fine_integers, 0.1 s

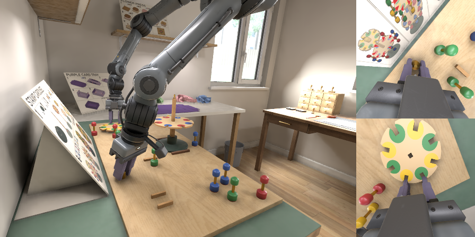R 416 -364 31, 7 16 -98, 92 -38 0, 34. L 509 156 32, 16 -30 -94, -87 -49 1, 22. Base. Camera 631 659 335, -50 -83 -25, -87 50 6
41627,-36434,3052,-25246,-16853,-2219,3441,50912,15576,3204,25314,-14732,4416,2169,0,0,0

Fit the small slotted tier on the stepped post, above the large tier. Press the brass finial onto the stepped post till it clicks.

41628,-36434,3752,-25243,-16849,-2212,0,50846,15651,3704,25317,-14728,4417,0,2,15,-1
